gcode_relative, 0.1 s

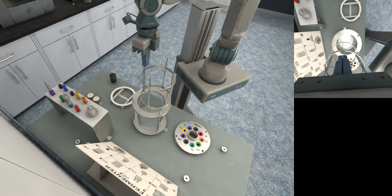R 57 -443 463, -1 0 -100, -54 84 1, 1. Base. Camera 502 -659 840, -57 29 -77, 43 90 3

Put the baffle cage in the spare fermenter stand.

G91 G1 X-12.4 Y-0.2 Z-15.8 A0.0 B0.0 C0.0 S0.0
